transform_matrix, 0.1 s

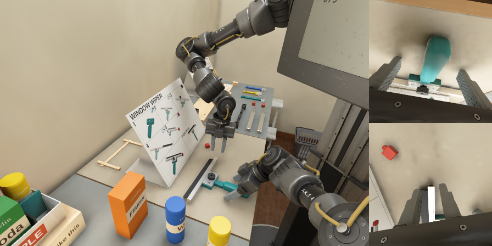R 250 -267 60, 1 2 -100, -80 60 0, 30. L 277 -94 18, 37 -43 -83, 75 66 0, 94. Base. Camera 630 346 594, -30 -81 -51, -94 34 2
right matrix: -0.600 -0.800 0.012 0.250 -0.800 0.600 0.021 -0.267 -0.024 0.003 -1.000 0.060; gripper: 0.030
left matrix: -0.546 0.752 0.370 0.277 0.619 0.659 -0.427 -0.094 -0.565 -0.004 -0.825 0.018; gripper: 0.094
base: 0.000 0.000 0.000

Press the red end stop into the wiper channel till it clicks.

right matrix: -0.459 -0.888 0.019 0.256 -0.888 0.459 0.037 -0.273 -0.042 0.000 -0.999 0.061
left matrix: -0.546 0.752 0.370 0.295 0.618 0.660 -0.427 -0.116 -0.565 -0.005 -0.825 0.019
